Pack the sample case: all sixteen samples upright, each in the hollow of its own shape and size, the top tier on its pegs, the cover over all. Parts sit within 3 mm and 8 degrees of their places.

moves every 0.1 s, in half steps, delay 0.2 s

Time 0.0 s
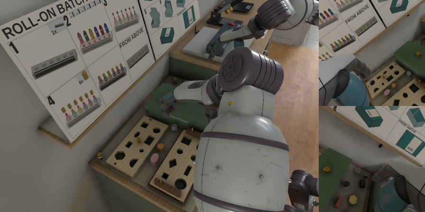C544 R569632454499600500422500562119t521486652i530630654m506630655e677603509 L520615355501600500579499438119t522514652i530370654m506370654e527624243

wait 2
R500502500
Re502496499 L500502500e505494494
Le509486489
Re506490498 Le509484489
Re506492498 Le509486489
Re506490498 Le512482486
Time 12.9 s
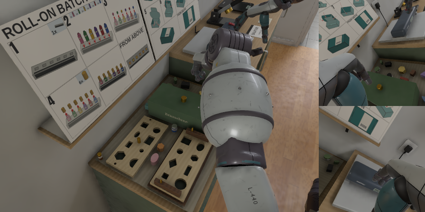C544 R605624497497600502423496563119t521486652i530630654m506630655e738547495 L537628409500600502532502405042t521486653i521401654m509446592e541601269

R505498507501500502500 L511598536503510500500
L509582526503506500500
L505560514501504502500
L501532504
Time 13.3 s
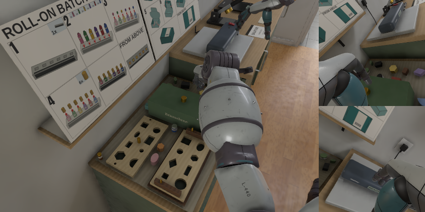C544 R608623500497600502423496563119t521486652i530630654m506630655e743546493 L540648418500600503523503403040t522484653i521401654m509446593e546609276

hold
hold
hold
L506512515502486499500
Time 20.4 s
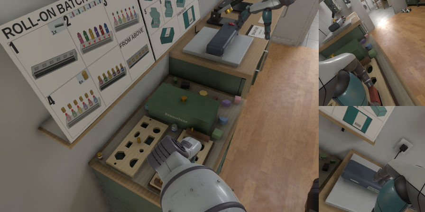C544 R607622500497600503423496563119t521486652i530630654m506630655e743546493 L522677357502600503453504412022t521472653i522414655m509444578e551592236

L497506500
L497512500502500499500
L499512498
L500510500
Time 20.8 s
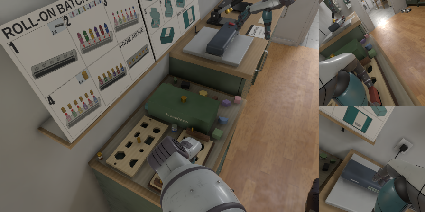C544 R607623500497600503423496563119t521486652i530630654m506630655e743546493 L522678357502600503453504412022t521472653i522414655m509444578e551592236

L500508500
L500510500
hold
hold
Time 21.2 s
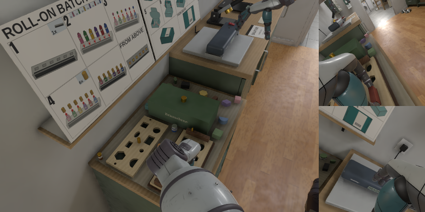C544 R607622500497600503423496563119t521486652i530630654m506630655e743546493 L522680357503600504453505412022t521472653i522414655m509444578e552594237

L500506500t500493499i501508499
Lt500498500i500503500
Lt500501500i500499500
hold
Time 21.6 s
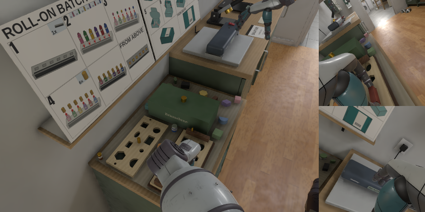C544 R608623500497600503423496563119t521486652i530630654m506630655e743546493 L522681357502600504453505412022t522472653i522414655m509444578e552594237

Lt500501500
Lt500502500i500500499
Lt500504500i500498499
Lt500506500i500497500
Li499497500
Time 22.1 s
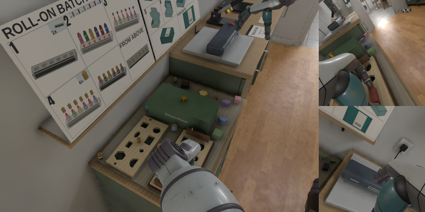C544 R608623500497600502423496563119t521486652i530630654m506630655e743546493 L522681357502600504453504412024t522472653i522412655m509444578e552594237

Lt500507501
Li499500500
Lt500507501i500501500
L499496496
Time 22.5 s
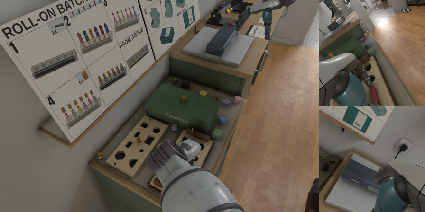C544 R608623500497600502423496563119t521486652i530630654m506630655e743546493 L522681357502600504453505412028t522475653i522409654m509444578e552594237

L500484497
L502464506t500502500i500499500m500500502
L508450519500496500500t500497500m500501507
L525444541500490500500t500496500e488482501
L540448563500482500500i500499500m500500507e486492512
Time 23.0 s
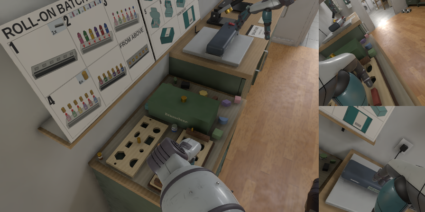C544 R607622500497600503423496563119t521486652i530630654m506630655e743546493 L522677357503600504453505412033t522481653i522409654m509444578e551592236

L550456580500478500500m500500507e489506523
L554466589502476499500m500500507e490522534
L557474594502478499500e492532545
L557482594502478499500
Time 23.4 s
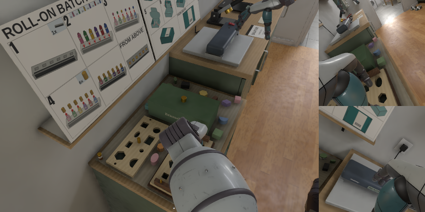C544 R608623500497600503423496563119t521486652i530630654m506630655e743546493 L529667368502600503463504407030t522477653i522408654m509445588e549591238

L557484594503478500500m500500501
L557490594500478500500
L557492594500478500500
L557492597501478502500
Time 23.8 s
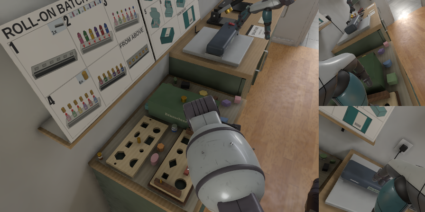C544 R607622500497600503423496563119t521486652i530630654m506630655e743546493 L541663387502600504478504403030t522477653i522408654m509445592e548599249

L557498594501478502500
L557498594501480502500
L557502594500478500500
L557504594500478500500
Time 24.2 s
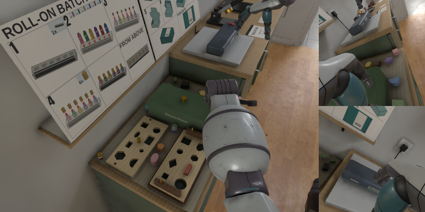C544 R607623500497600503423496563119t521486652i530630654m506630655e743546493 L552661407501600504493504400030t522477653i522408654m509446593e550611265

L557508594500476500500
L557512594501474502500e544556599
L556522593500468503500
L555530588500464503500
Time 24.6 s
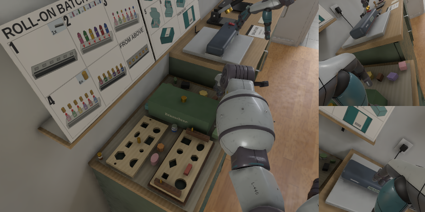C544 R607623500497600503423496563119t521486652i530630654m506630655e743546493 L564662426501600504509503400030t522477653i522408654m509446593e556623284

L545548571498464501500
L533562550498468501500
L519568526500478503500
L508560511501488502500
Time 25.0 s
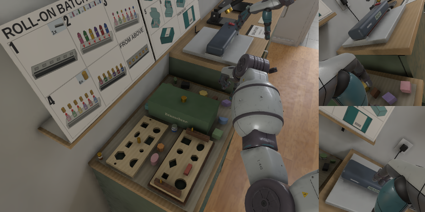C544 R608623500497600503423496563119t521486652i530630654m506630655e743546493 L575667444500600503531503405030t522477653i522408654m509446593e569634304

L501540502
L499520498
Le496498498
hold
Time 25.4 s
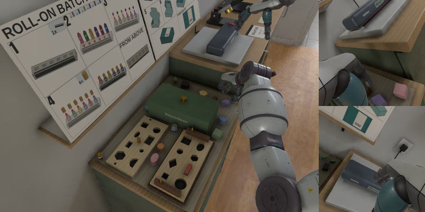C544 R607623500497600503423496563119t521486652i530630654m506630655e743546493 L578678448499600503542503409030t522477653i522408654m509446593e577640307

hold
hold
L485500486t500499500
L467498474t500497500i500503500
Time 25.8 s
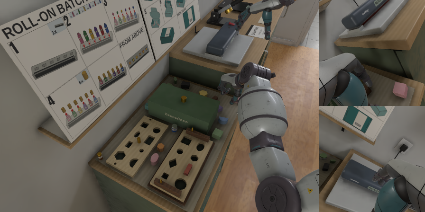C544 R608623500497600503423496563119t521486652i530630654m506630655e743546493 L578679448499600503541503409030t522477653i522408654m509446593e577640307

L452496463t500499500i500501500
L449496460500498500500
L460500467i500499500
L473504480
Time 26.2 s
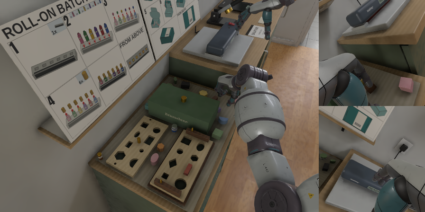C544 R608623500496600502423496563119t521486652i530630654m506630655e743546493 L572678444499600503541504409027t522475653i522409654m509446593e574638302

hold
L496502498
L500500500
hold
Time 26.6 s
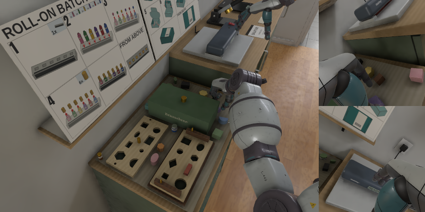C544 R608623500497600503423496563119t521486652i530630654m506630655e743546493 L566679439499600503542504409028t522476653i522408655m509446593e572637297

hold
hold
L499500498496500508500
L498498497493498515500e494496509
L499498496493498515500
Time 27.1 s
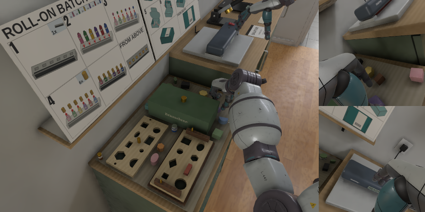C544 R607623500497600503423496563119t521486652i530630654m506630655e743546493 L566679439498600503542503409028t522476653i522408655m509446593e572637297

L499500496495498511500
L499502498497500507500
hold
hold
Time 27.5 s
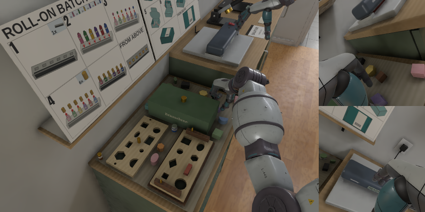C544 R608623500497600503423496563119t521486652i530630654m506630655e743546493 L565678438489599499543504410028t522476653i522408655m509446593e571636299

hold
L502512499499500498500t500497500i500503500
L502524499t499495500i500504500
L502530499i500504500
L500526500t500496500i501504500
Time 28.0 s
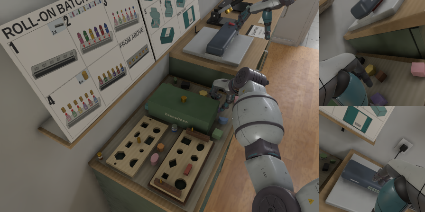C544 R608623500497600503423496563119t521486652i530630654m506630655e743546493 L565680438489599498543503410026t522474653i522410655m509446593e571637299

L499520498t500496500i500504500
L499516498t500496500i500504500
L500508500t500496500i500504500
Lt500496500i500504500
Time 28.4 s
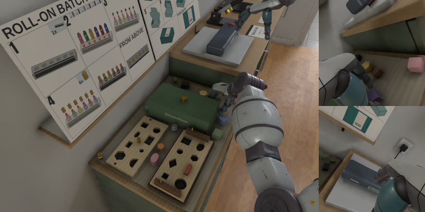C544 R608623500497600503423496563119t521486652i530630654m506630655e743546493 L565685438489599498543503410019t521469653i523415655m509446593e573638298

Lt500496500i500504500
Lt500496500i501504500
Lt500496500i501504500
Lt500499500i500501500
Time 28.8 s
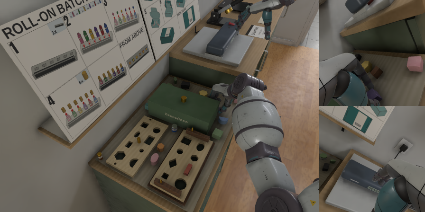C544 R608623500497600503423496563119t521486652i530630654m506630655e743546493 L565686438489599498543503410012t521464653i523419655m509446593e573638298

Lt500496499i500504499m500500499
L500492500t501492498i501508498m500501496
L500480500t501491497i501509497
L502458503500496500500t501490498i502510498m500500496
L506440508499490498500i501509498m500500496
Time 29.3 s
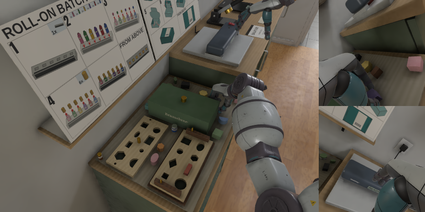C544 R608623500497600502423496563119t521486652i530630654m506630655e743546493 L565685438489599498543503410010t522463653i523420655m509446591e573638298

L510424517499472498500m500500496e509504547
L509418523499456498500m500500496e523510570
L506426518498444497500e536514578
L495440503498440497500m500500496e538514571
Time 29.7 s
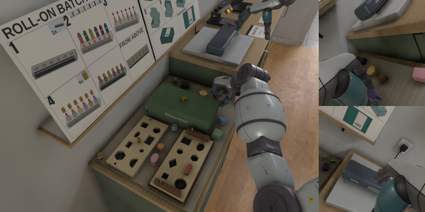C544 R607622500497600503423496563119t521486652i530630654m506630655e743546493 L566674439490599498550503414009t522463653i523421655m509446586e573638302

L474450477497440500500e528510546
L455456451497444500500m500500497e516506518
L439462428497452500500m500499498e502502489
L432470415497460500500e491500467
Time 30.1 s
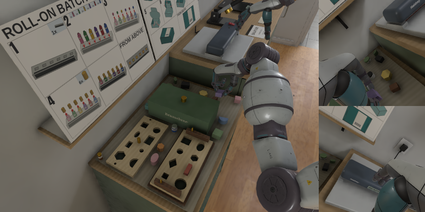C544 R608623500497600502423496563119t521486652i530630654m506630655e743546493 L565661440494600494580502440009t522463653i523421655m509446581e580641315

L429480408498468501500e485498452
L429482408497472502500e482496444
L428486406497476502500e482494440
L429490408497478500500e482492437
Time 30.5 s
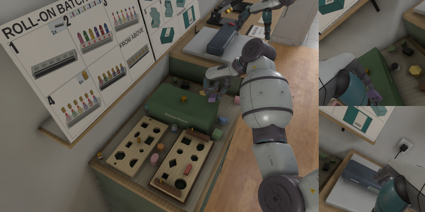C544 R608623500497600502423496563119t521486652i530630654m506630655e743546493 L552654424496600493594501465009t522463653i523421655m509445580e579641309

L431496407497480500500e484492433
L429496408497482502500e484488433
L431502407497482502500e490490431
L431508407497480502500e493488431
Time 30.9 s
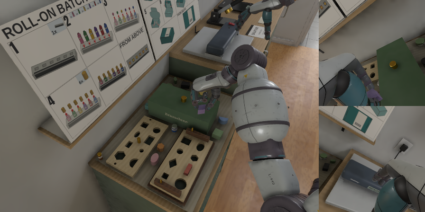C544 R608623500496600502423496563119t521486652i530630654m506630655e743546493 L538652405498600492598501481009t522463653i523421655m509445580e576640296

L434516407498480501500e496488432
L436524410497480502500e500490434
L441540414497480502500e508494438
L446554421497482502500e512496445
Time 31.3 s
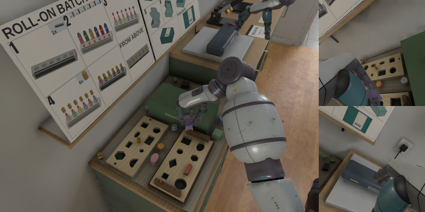C544 R608622500496600503423496563119t521486652i530630654m506630655e743546493 L523653387498600490600501494009t522463653i523421655m509445580e574637281

L456572435497484502500e520500452
L468584452498488501500e522504465
L483578473500494503500
L492564486
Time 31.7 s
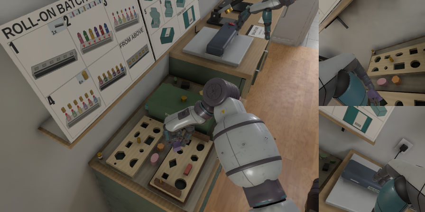C544 R608623500497600503423496563119t521486652i530630654m506630655e743546493 L512664370499599488600502507009t522462653i523421655m509445580e577636270

L499534498
L500514500500500500500
hold
hold
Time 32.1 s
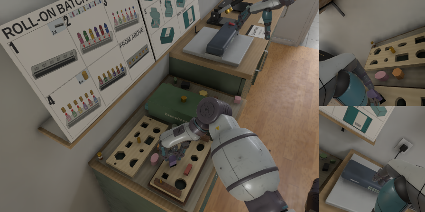C544 R607622500497600503423496563119t521486652i530630654m506630655e743546493 L509677367498599488599503510009t522463653i523421655m509445580e580638267

L501506502501500502500
L501512502502502503500
L503514500
L500510500
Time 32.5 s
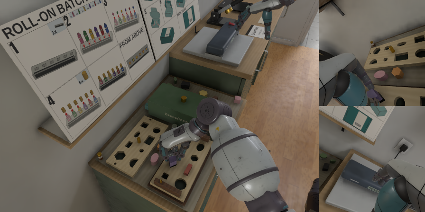C544 R607623500497600503423496563119t521486652i530630654m506630655e743546493 L509678367498599488599503510009t522463653i523421655m509445580e580638267

L500508500
L500508500
hold
hold
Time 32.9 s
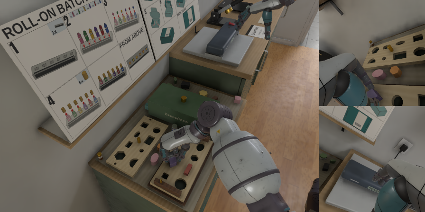C544 R608623500497600503423496563119t521486652i530630654m506630655e743546493 L510680367497599489600504509009t522463653i523421655m509445580e582638266

L500504500t501493498i501507498m500499499
Lt500498499i500502499m500500499
Lt500501500i500499500m500501500
Lm500501501
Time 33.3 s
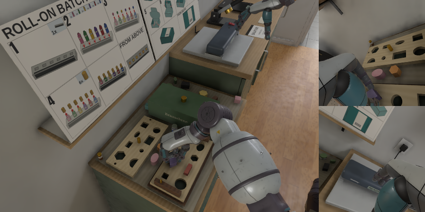C544 R608623500497600503423496563119t521486652i530630654m506630655e743546493 L510681367497599489600504509010t521462653i523421655m509444579e582638266

Lt500502500
Li500500499
Lt500505501i499498500
Lt500508501i499496500m500500504
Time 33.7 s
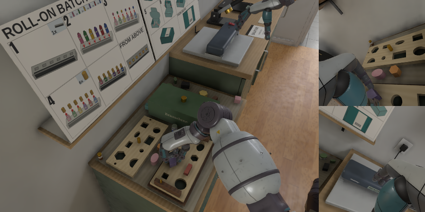C544 R608623500497600502423496563119t521486652i530630654m506630655e743546493 L510681367497599489600504509011t521463653i523418655m509445580e582638266

Li499496500m500500507
L500504500t501508500i500498500m500500507
L500502500t501507500i500501500m500500503
L500492500t501510500i500498500m500500503
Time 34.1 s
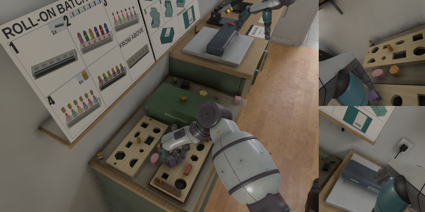C544 R608623500497600503423496563119t521486652i530630654m506630655e743546493 L510681367497599489599504509016t521467653i522414655m509446585e582638266

L500480500t500513500i499494500
L498476504500492500500t500507500m500500503
L494480509500480500500t500501500m499500503
L487488519500466500500t500497501e494514568
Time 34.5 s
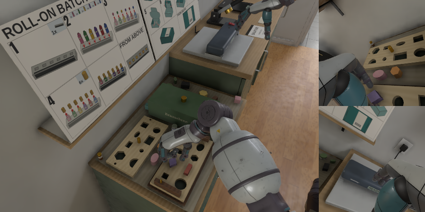C544 R607623500497600503423496563119t521486652i530630654m506630655e743546493 L510678367497599489599504510030t521478653i522411655m509446589e581638266

L479494532499454498500t500497500m500500503e491516597
L469498549497448500500m500500502e488512624
L462502561497448500500e485506641
L460504565498450501500e484496639
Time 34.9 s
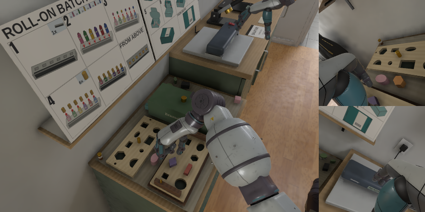C544 R608622500497600503423496563119t521486652i530630654m506630655e743546493 L507676372501599490594503535029t522476653i522408655m509446592e581641278

L466510559498454501500e486488625
L477512543498464501500
L484514526498478501500
L494512509498490501500
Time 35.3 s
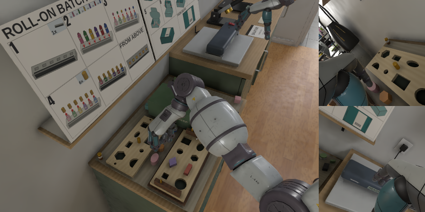C544 R607622500497600503423496563119t521486652i530630654m506630655e743546493 L499676384504599489577504564029t522476653i522408655m508446593e578641305

L498502504
hold
hold
L500512500t500499500i501503500
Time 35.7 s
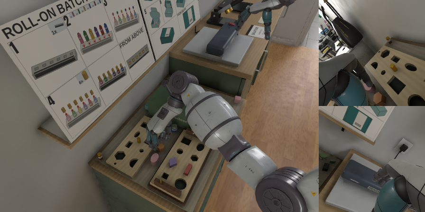C544 R607623500497600503423496563119t521486652i530630654m506630655e743546493 L498678386504599489572504569029t522476653i522408655m508446593e578639313

L500522500500502500500t500496500i501506500
L502528499
L500524500t499496500i500506500
L500518500t499496500i500506500
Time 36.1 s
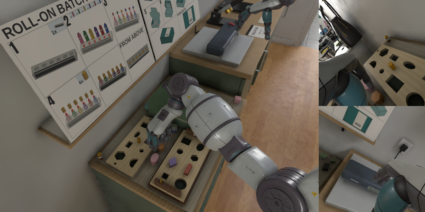C544 R608623500497600502423496563119t521486652i530630654m506630655e743546493 L498681386504599489573505568025t522474653i523412655m508446593e578640313

L500514500t500496500i501506500
Lt501496500i501506500
Lt500496500i500506500
Lt500496500i500506500
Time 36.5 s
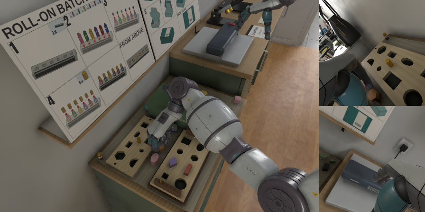C544 R608623500497600503423496563119t521486652i530630654m506630655e743546493 L498684386504599489573504568017t521469653i523419655m508446593e579640313

Lt500496500i501506500
Lt500499500i500503499
Lt501495499i501505498m500500498
L500500500t501491498i501508497m500501496
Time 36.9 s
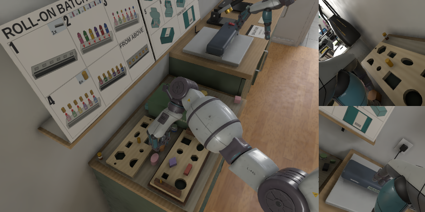C544 R608623500497600503423496563119t521486652i530630654m506630655e743546493 L498684386504599489573505568012t521467653i524424656m508446593e580640313

L500492500i501509497
L500482500500502500500t501490498i502510498m500500496
L502470499502512499500m500500496
L506464498502526499500i501509498m500500496
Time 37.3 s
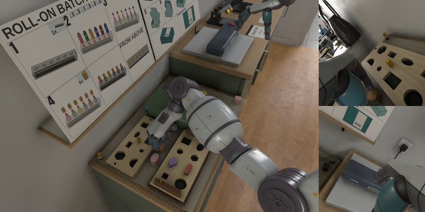C544 R607623500497600502423496563119t521486652i530630654m506630655e743546493 L498683386504599489573505568010t521466653i524425655m508447589e580640312

L513462494503542498500i501509497m500500496e487500433
L520464491503554498500
L531470485504560495500m500500496
L546476482504562495500
